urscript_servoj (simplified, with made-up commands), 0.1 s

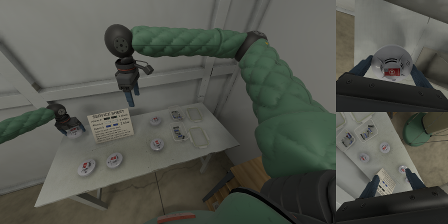R joints 102 32 -85 124 104 -94 22, 568 1 473, 0 0 -100, -94 35 0, 72. L joints 73 58 -90 87 81 -74 -146, 821 470 96, 1 0 -100, 6 -100 0, 99. Torso joints 753. Base. Head -17 42. Camera 145 -20 758, 70 -22 -68, -29 -96 1
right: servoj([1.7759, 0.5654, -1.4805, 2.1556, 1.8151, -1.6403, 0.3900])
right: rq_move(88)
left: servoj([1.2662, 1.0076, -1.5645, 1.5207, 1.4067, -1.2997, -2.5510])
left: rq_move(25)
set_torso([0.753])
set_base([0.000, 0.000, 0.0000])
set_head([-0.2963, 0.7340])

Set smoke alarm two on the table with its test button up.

left: servoj([1.2242, 0.9833, -1.5806, 1.4807, 1.3866, -1.2425, -2.5562])
left: rq_move(48)
set_base([0.000, 0.000, -0.0002])
set_head([-0.2942, 0.7335])
